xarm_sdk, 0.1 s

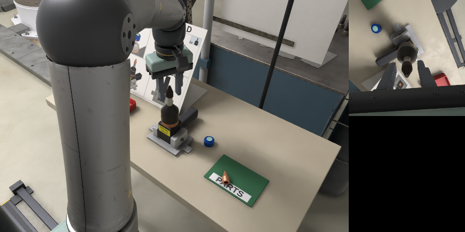R 420 184 189, 0 0 -100, -91 42 0, 40. Camera -49 -219 674, 57 47 -68, 64 -77 0
arm.set_servo_cartesian([420.1, 184.3, 189.0, -179.9, 0.0, -115.1])
arm.set_gripper_position(309)

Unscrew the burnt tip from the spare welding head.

arm.set_servo_cartesian([420.0, 184.3, 189.0, -179.9, 0.0, -115.1])
arm.set_gripper_position(0)
